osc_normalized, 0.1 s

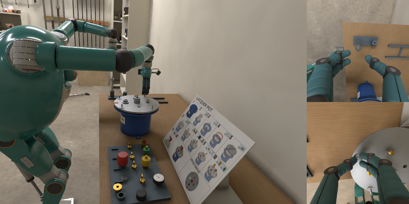R 557 22 198, 1 0 -100, -10 -100 0, 4, tips 0 -10 146, 12 11 147, -12 11 147. L 395 423 248, 1 0 -100, 100 -1 1, 34, tips 0 26 145, 12 -25 147, -12 -25 146. Base. Camera 296 -1024 561, 27 89 -37, 96 -26 9

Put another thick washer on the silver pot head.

[0.000, 0.001, -0.028, 0.000, 0.000, 0.000, 1.00, 0.000, 0.000, 0.000, 0.000, 0.000, 0.000, 0.000, 0.000, 0.000, 0.000, 0.000, 0.000, 0.000, 0.000, 0.000, 0.46, 0.000, 0.000, 0.000, 0.000, 0.000, 0.000, 0.000, 0.000, 0.000, 0.000, 0.000, 0.000]
